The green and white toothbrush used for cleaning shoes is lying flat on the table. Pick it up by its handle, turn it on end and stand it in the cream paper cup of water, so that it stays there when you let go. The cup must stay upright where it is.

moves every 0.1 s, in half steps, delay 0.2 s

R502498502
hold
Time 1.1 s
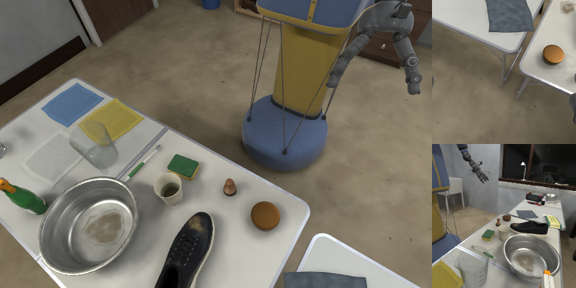C554 R588614371486573433402500520152t500408677i515590678m485590678e514488426

R500498502
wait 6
R496498503t500501500i500499500m500499500
R472504503502502500500t500509500i500491500m500491500e489474520
R443510502504504499500t500512500i500488500m500488500e469466530
R416512505506504499500t500511500i500489500m500489500e423488526
R391518506510506498500t500509499i500490499m500490499e386512523
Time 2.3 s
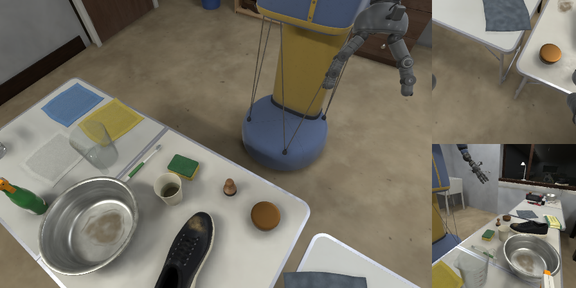C554 R584614371485573434402500521148t500414677i515584679m485584679e513486428

R379524504511508496500t500507499i500490499m500490499e372522525
R379526506509508496500t500506500i500489500m500489500e373526529
R381526507510508498500t500506500i500488500m500488500e378530534
R383528505512508498500t500507500i500488500m500488500e381534540
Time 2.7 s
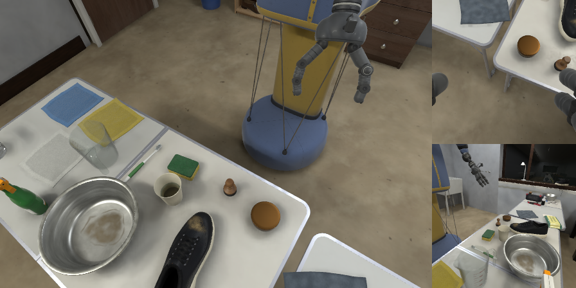C554 R560619372484578439403500526122t500426676i515570678m485570678e493486434

R383530503512508498500t500508500i500488500m500488500e382536546
R383530503512508498500t500508500i500488500m500488500e389538549
R391532504511508496500t500508500i500488499m500488499e399540549
R397530503509508496500t500509500i500488494m500488494e401550548
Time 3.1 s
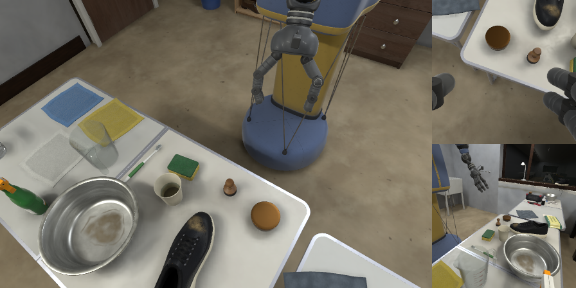C554 R533626373483583447405500531100t500434677i515557678m485557678e467492442

R397532503510508498500t500509500i500488489m500488489e401562548
R389536502512510498500t500510500i500487484m500487484e406560554
R386538500511510496500t500510499i500489487m500489487e417550558
R387538502511510496500t500512493i500496493m500496493e425544558
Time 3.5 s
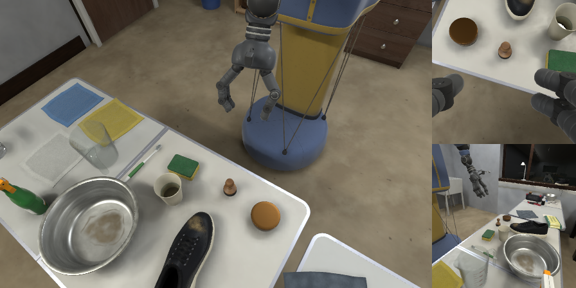C554 R509634374482588455407500537074t500444677i515540670m485540670e445502454

R387540502511510496500t500512488i500497498m500497498e433546555
R386544498511510496500t500512484e442546549
R388546498511510494500t500510490e451546543
R390548498511510494500t500505500i500495498m500495498
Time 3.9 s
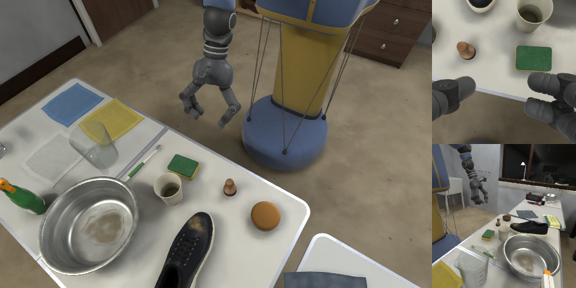C554 R483644374483592464410500544050t500459668i515532660m485532660e429512466

R392550497511510494500t500496504i500499500m500499500
R392554497511510494500t500500497
R394556497511510494500t500502495i500502501m500502501
R396562497511510494500t500502496i500499499m500499499e484544503
